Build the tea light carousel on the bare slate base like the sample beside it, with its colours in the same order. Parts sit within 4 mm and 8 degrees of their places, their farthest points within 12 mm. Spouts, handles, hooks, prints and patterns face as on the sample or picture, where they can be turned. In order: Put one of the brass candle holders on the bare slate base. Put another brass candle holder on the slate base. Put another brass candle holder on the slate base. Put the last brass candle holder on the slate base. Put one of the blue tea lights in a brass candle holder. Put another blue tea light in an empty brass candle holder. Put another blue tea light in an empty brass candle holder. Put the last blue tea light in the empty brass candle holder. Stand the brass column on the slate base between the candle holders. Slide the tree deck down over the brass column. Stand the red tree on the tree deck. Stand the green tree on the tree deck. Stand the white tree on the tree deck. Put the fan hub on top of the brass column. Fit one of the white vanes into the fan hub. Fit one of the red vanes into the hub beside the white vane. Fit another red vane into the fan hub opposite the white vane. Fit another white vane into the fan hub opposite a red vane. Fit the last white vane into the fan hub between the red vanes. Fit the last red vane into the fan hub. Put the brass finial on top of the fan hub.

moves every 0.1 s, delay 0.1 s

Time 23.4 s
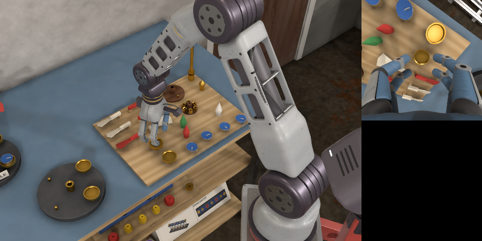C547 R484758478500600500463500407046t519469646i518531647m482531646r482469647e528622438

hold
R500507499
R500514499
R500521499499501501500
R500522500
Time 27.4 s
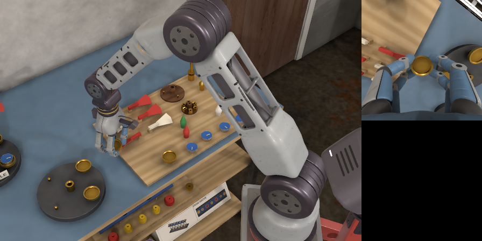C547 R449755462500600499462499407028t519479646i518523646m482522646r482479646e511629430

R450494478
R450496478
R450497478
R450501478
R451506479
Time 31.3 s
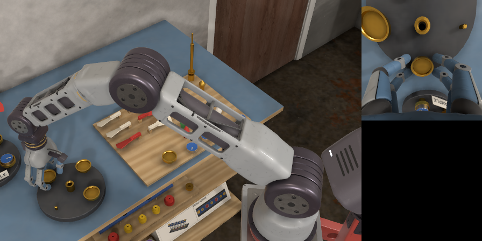C547 R406767443500600498462498407044t519470647i518530646m482531646r482470647e484654423

R515474504
R530471507r500499500
R543472510
R550477512
R554485512
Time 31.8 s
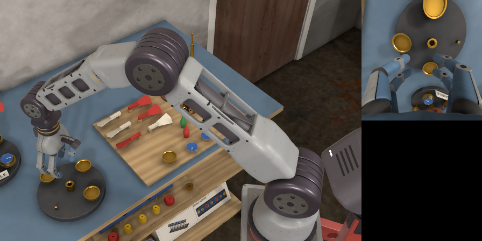C547 R422754447499600498462498407046t519468647i518531646m482531646r482469647e497638423

R556492513
R557498513
R557501513501500499500
R557504512
R557505513
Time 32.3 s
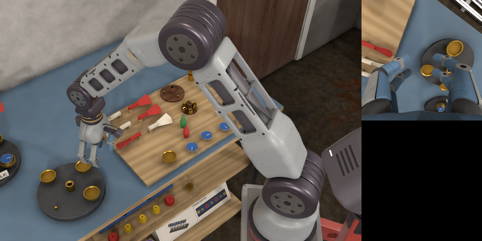C547 R450752454499600499462499407046t519468647i518531646m482531646r482469647e513625425

R557506513
R557506513
R557507512
R556507513
R552507512
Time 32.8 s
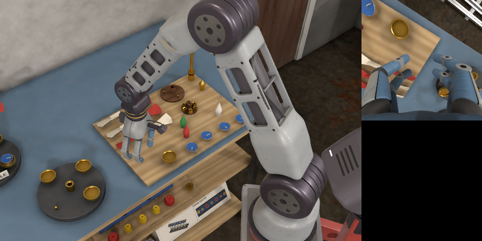C547 R479756461499600499462499407046t519468646i518531646m482531646r482469647e527618428

R546507511
R535506507
R524504505
R512502503
hold
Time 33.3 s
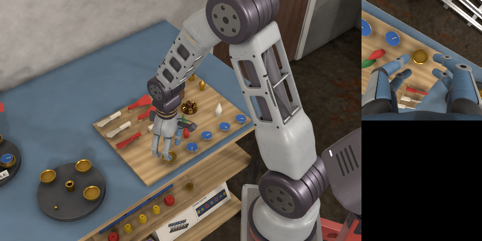C547 R495758464499600499462499407046t519468647i518531646m482531646r482469647e534616431

hold
hold
R500506500501500500500
R500513500
R500520500
R500522500
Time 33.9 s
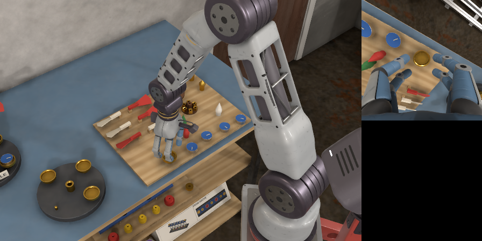C547 R495762465500600500462500407046t519468646i518531646m482531646r482469647e531618433

R500520500
R500514500
R500508500
hold
hold
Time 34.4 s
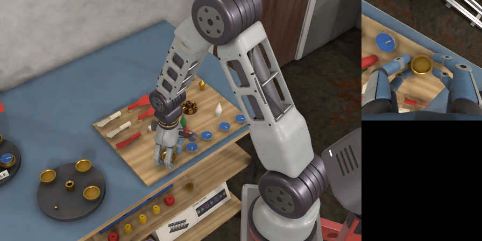C547 R495769465500600500462500407046t519468646i518531646m482531646r482469647e527622437

hold
Rt500503500i500497500m500497500r500503500
Rt500505500i500496500m500496500r500505500
Ri500496500
Rt500505500i500496500m500496500r500505500
Rt500505500i500496500m500496500r500505500
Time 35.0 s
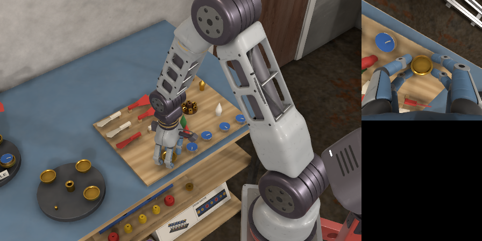C547 R495769465500600500462500407037t519474646i518527646m482527646r482474647e527622437

Rt500505500i500496500r500505500
Rt500505500i500496500m500496500r500505500
Rt499500500i500501500m500496501r500501500
Rt500501499i500498499m500499500r500502499
Rt500506498i500491498m500494498r500508498
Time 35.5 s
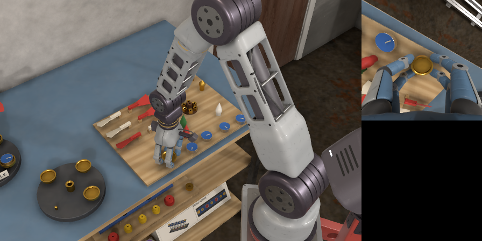C547 R495769465500600500462500407033t518477647i518525646m482524647r482477647e527622437

Rt500511497i500485496m500488496r500514496
Rt500509498i500488497m500489497r500512497
hold
hold
R498493499
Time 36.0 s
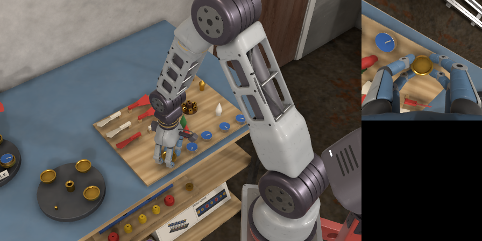C547 R495769465500600500462500407028t519479646i518524646m482523646r482479646e527622437

R494486497
R482481489
R469481482
R458482476t499508497i500487496m500488496r500513496
R453484474t499509497i500485496m500487496r500514495
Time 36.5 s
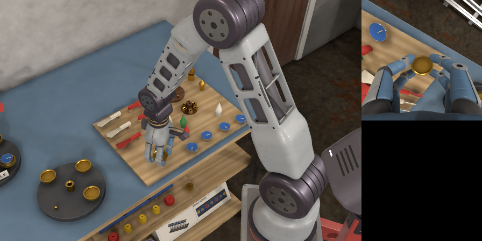C547 R484761458500600500462500407028t519479646i518524646m482523646r482479646e527619429

R451487472500499500500t499511496i500483495m500485495r500516494
R451490472
R450491471500500500500i500484495
R450492471r500515495
R450493472
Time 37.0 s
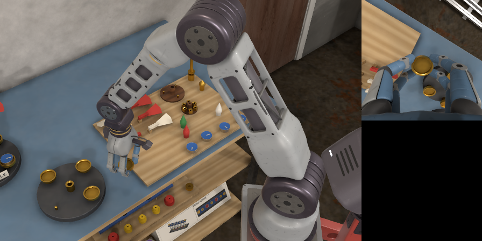C547 R459755443501600501463501407028t519480646i518523646m482523646r482480646e517621420

R451494472
R450496472
R450498471
R450502472
R451505472
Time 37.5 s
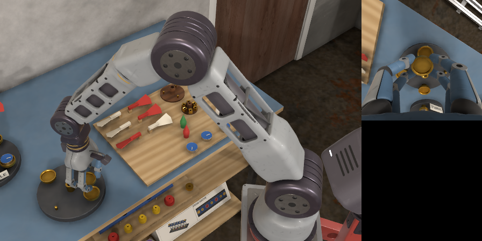C547 R434754428501600500463501407028t519480646i518523646m482523646r482479646e504629413

R455511475
R461515478
R472515484500500501500
R482511489
R491505495
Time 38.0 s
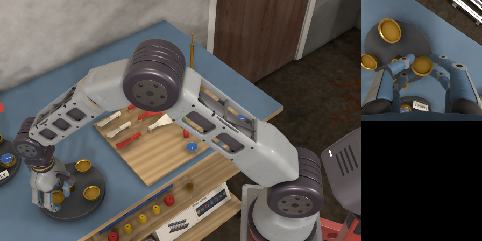C547 R417760418500600500463501407028t519480646i518523646m482523646r482479646e491640408

hold
hold
hold
R500505502499500500500
R500510503498500499500
R499512503
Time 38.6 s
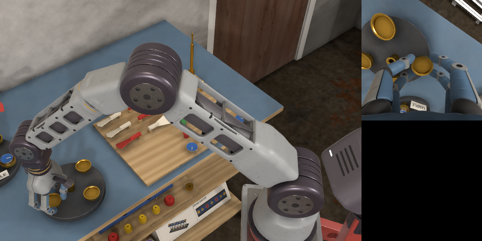C547 R416762418500600500463500407028t519480646i518523646m482523646r482479646e490642409

R500510501
R500509500
R500510500
R499508500
hold
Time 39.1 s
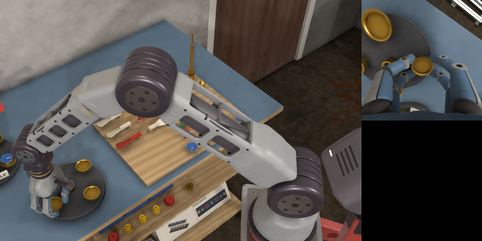C547 R416767419501600498463499407028t519480646i518523646m482523646r482480646e488645410

hold
Rt500505499i500492498m500492498r500508498
Rt500501500i500499500m500499500r500501500
Rt500499500i500501500m500501500r500499500
hold
Rt500499500i500501500m500501500r500499500
Rm500501500
Rt500495500i500504500m500505500r500495500
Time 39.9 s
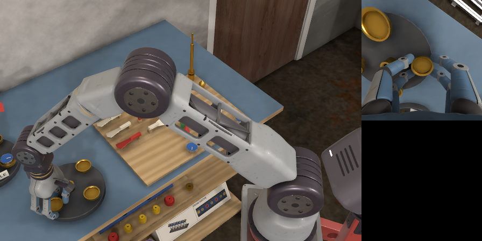C547 R416767419501600499463499407033t519477647i518526647m482525646r482477646e488645410

R500500500t499492500i500506500m500506500r500492500
Rr500494500
Rt500497500i500502500m500502500
Ri500499500
Rt500501500i500498500m500499500
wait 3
R500492500t500499500i500501500m500501500r500499500
